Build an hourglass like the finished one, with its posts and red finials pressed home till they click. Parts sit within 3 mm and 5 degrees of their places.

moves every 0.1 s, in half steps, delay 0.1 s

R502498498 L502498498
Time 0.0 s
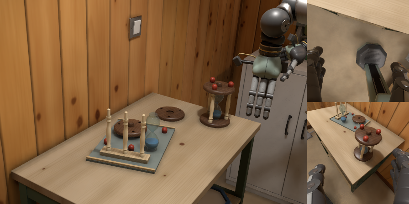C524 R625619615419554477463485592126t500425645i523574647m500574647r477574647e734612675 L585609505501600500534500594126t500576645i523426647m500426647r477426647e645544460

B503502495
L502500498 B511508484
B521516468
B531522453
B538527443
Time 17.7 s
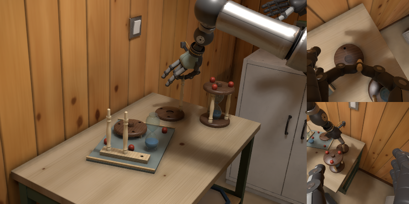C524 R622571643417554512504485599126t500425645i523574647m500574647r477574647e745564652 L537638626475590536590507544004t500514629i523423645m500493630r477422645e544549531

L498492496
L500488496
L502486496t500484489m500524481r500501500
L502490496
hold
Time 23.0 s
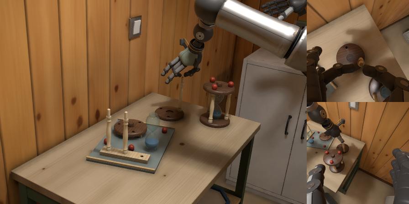C524 R622571644417554512504485599126t500425645i523574647m500574647r477574647e746564652 L535631624474590535589508546018t500520629i523419644m500484631r477419644e544544528

L467460436500488500500t500511500i500483489m500488499r500486492
L456478418500486498500t500508500i500485489m500492500r500487491
L451490410500486498500t500504500i500489491r500489491e482492429
L451494408500484500500t500500501i500493494r500491493
L453494410498482500500r500494495
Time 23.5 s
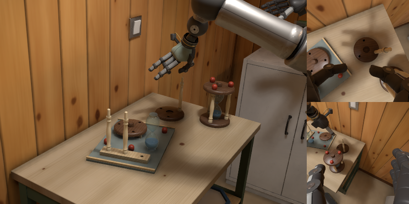C524 R621571643417554512504485599126t500425645i523574647m500574647r477574647e745564652 L523625603471590531582507557039t500530628i523400631m500473631r477401632e540541509

L453494410498482498500
L453494410500482498500
L453496408500480500500r500498498
L451496408498480500500
L453494410498480500500e501506438
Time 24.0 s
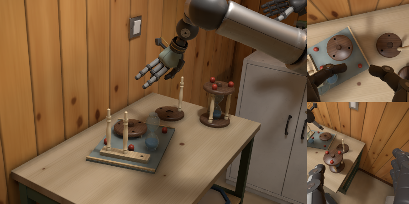C524 R621571643417554512504485599126t500425645i523574647m500574647r477574647e745564652 L510624578466591525570506571038t500528629i523398629m500473631r477400631e537544488

L453494408498480500500e505506438
L453492410498482498500
L453494408498482498500
L453494410500482500500
L453494410500484500500
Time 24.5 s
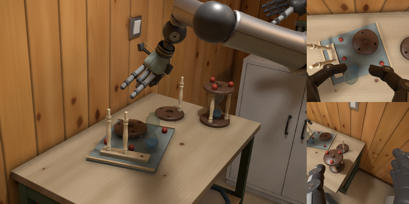C524 R621571643417554512504485599126t500425645i523574647m500574647r477574647e745564652 L496623554464591518557506582038t500528629i523398629m500473631r477399631e539548470

L453494410498486500500
L456496414498486500500e514514453
L462506424498488500500
L469514438
L480520459500496500500
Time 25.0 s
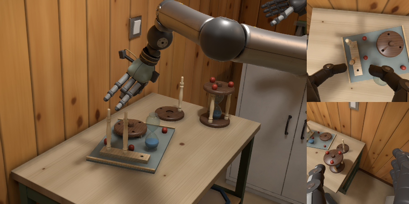C524 R621571643417554512504485599126t500425645i523574647m500574647r477574647e745564652 L485624532463592514548506587038t500528629i523398629m500473631r477399631e543554456

L491520480
L500514494
L502508498
hold
hold
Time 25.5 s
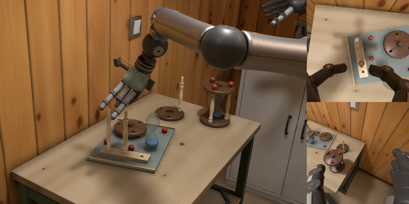C524 R621571643417554512504485599126t500425645i523574647m500574647r477574647e745564652 L483628530462592514547506588038t500528629i523398629m500473631r477399631e543556455

hold
hold
L502498500
L504498502
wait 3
L504510502t500496500m500504500r500498498
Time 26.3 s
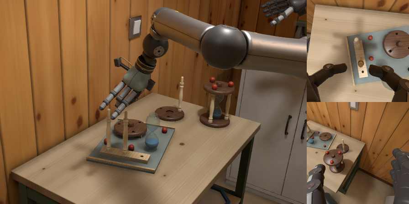C524 R621571643417554512504485599126t500425645i523574647m500574647r477574647e745564652 L483628530462592514547506588038t500528629i523398629m500473631r477399631e543556455

L504520504t500495500m500505500
L504528504m500505500
L504532502t500496500m500505500
L504530500m500505500
L502528498t500498499m500505500e496516502
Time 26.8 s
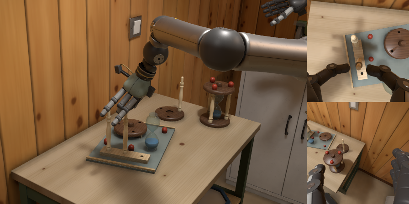C524 R621571643417554512504485599126t500425645i523574647m500574647r477574647e745564652 L484635531463592514547506588026t500523630i523398629m500480631r477400631e542558456

L502520498t500497499m500505500
L502512498t500497499m500505500
Lt500496500m500505500
Lt500496500m500505500
Lt500496500m500505500
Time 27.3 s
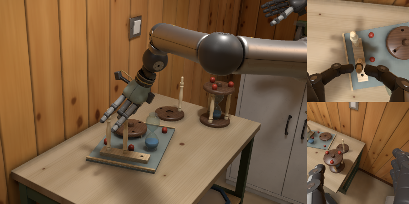C524 R621571643417554512504485599126t500425645i523574647m500574647r477574647e745564652 L484639531462592514547506588015t500519629i523398629m500487631r477400631e542560456

Lt500496500m500505500
L502494498t500496500m500505500
L502490498t500496500m500505500
L504480500t500500499m500501499
L504472500t500493495i500503502m500511492r500499499
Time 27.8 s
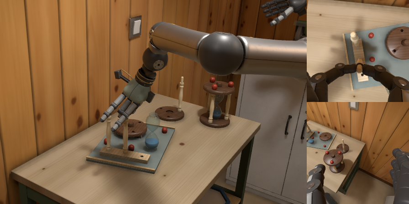C524 R621571643417554512504485599126t500425645i523574647m500574647r477574647e745564652 L484637531462592514547506588007t500516630i523398629m500491632r477400631e542560455

L502468500t500487491i500505504m500521484r500502502
L502470500t500482487i500506505m500526478r500505504
L502480500t500483489i500506505m500525480r500507505
Lt500482488i500506505m500526479r500507505
Li500507505r500507505
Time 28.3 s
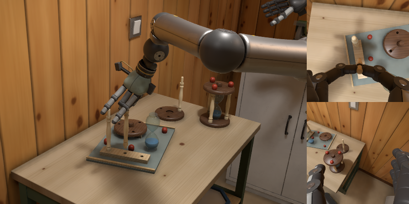C524 R621571643417554512504485599126t500425645i523574647m500574647r477574647e745564652 L484631531462592514547506588004t500514628i523405635m500493630r477407637e542558455

Li500507504r500507504
L504496500i500507504r500507504
L507486514498502502500i500507504r500505503
L512472531500504502500i500506504r500506503
L521464553500508500500i500506503
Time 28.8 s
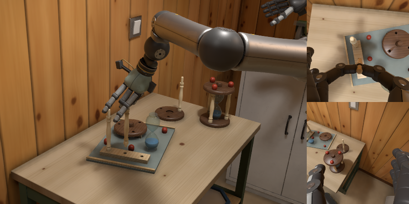C524 R621571643417554512504485599126t500425645i523574647m500574647r477574647e745564652 L485628534462591514548507587004t500514628i523415641m500493630r477416642e541557458

L528466573500510500500i500506503
L531478587500512500500i500506503r500504502
L535490594500514500500e484468575
L535498594500514500500e488470575
L535502594502516500500
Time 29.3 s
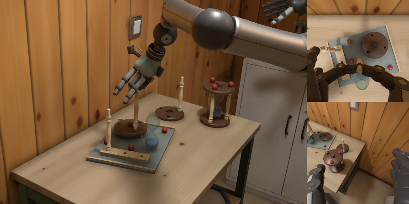C524 R621571643417554512504485599126t500425645i523574647m500574647r477574647e745564652 L493624558464591518558507581004t500514628i523422645m500493630r477421645e538548475

L537506594502518498500
L537504594500516500500
L537506596500516500500
L537506594500518500500
L537506594502518500500
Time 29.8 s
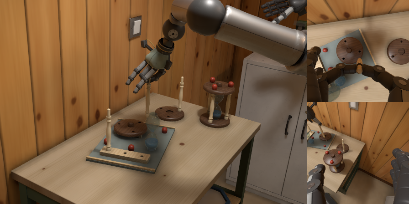C524 R621571643417554512504485599126t500425645i523574647m500574647r477574647e745564652 L503626584468592523571507571004t500514628i523423645m500493630r477422645e536546496

L535506592502516500500e508496582
L537506592500516500500e514494585
L537504592502514500500
R502500498 L535506592502512500500
L535508590500512502500
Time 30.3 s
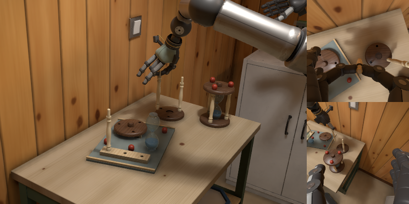C524 R621571643417554512504485599126t500425645i523574647m500574647r477574647e745564652 L513628611472592528580507560004t500514628i523423645m500493630r477422645e540546519

L530514579500510502500
L523520561502508500500
L514522535
L507522514
L502518502
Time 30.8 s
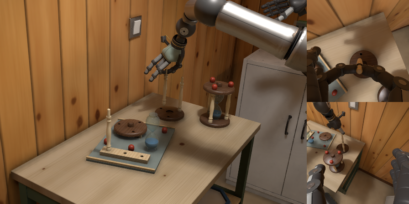C524 R622572644417554512504485599126t500425645i523574647m500574647r477574647e746564652 L518634626473592529583507555004t500514628i523423645m500493630r477422645e545550532

L502510498
hold
hold
L500498496
hold
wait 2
